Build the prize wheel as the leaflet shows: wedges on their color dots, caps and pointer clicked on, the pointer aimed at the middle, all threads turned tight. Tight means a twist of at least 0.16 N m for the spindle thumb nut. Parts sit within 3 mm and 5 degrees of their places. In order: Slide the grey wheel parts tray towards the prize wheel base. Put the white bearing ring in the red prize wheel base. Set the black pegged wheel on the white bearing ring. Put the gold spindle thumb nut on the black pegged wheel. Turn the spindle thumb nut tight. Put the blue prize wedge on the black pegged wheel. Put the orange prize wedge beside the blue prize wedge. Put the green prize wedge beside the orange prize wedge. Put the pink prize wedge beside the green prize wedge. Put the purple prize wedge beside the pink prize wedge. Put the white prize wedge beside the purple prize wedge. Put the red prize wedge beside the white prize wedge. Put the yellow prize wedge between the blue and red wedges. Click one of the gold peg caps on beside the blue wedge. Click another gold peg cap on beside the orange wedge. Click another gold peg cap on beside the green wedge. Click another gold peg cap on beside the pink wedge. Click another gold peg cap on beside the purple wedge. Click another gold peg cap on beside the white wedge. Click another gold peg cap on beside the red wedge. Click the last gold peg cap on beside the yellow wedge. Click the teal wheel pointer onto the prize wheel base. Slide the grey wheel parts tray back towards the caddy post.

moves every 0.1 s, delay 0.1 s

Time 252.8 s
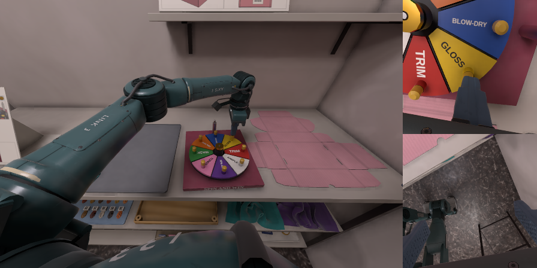C540 R617562280500600501596500473110e629513206 L534591362500600501505499600000e468533324 E516540

hold
hold
hold
L500503498500500501500
L500502498
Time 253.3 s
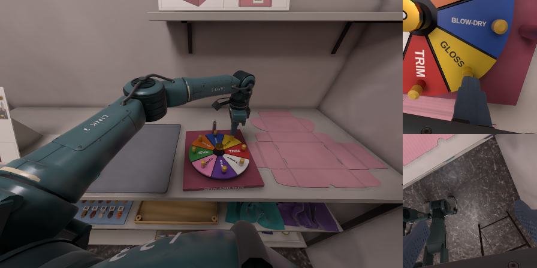C540 R617561280500600501596500473110e629513206 L534591362501600501505499600000e468533324 E516540

L500497498
L499493499
L500494499
L500497500
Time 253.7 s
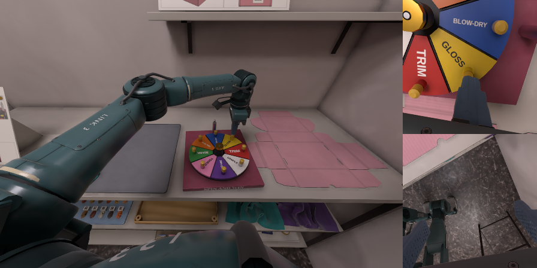C540 R617561280500600501596500473110e629513206 L534589361500600501505499600000e468532324 E516540

hold
hold
L495497498500500500532
L488494496
